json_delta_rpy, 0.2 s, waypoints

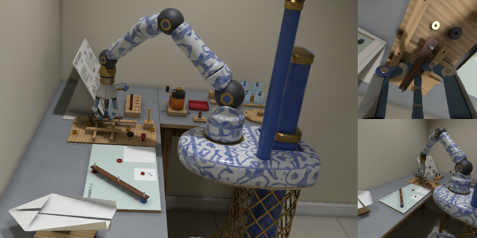R 517 -223 74, 0 0 -100, 1 100 0, 26, tips 0 -22 147, 17 11 146, -18 12 146. Base. Camera 420 1538 862, -11 -91 -40, -99 7 10

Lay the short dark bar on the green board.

{"arm": {"position": {"x": 0.0, "y": 0.0, "z": 11.8}, "rotation": {"roll": 0.1, "pitch": 0.2, "yaw": 0.0}, "grip": 0.16, "thumb": {"thumb_x": 0.0, "thumb_y": 2.9, "thumb_z": -0.9}, "index": {"index_x": -0.7, "index_y": -1.9, "index_z": -0.6}, "middle": {"middle_x": 1.1, "middle_y": -1.4, "middle_z": -0.2}}, "base": {"forward": 0.1, "left": -0.1, "turn_left": 0.0}}
